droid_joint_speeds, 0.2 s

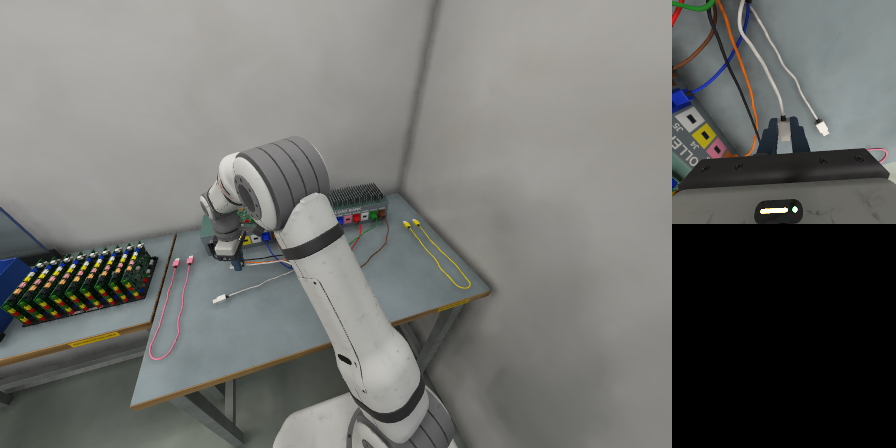R joints -27 32 94 2 53 -49, 566 262 78, 0 4 -100, -96 28 1, 17. Torso joints 402. Base. Camera 6 125 644, 74 -23 -64, -30 -96 0

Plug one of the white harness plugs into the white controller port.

[0.22, 0.15, -0.27, 0.03, -0.02, 1.48, 1.00, 0.000, 0.000, 0.000, 0.00]
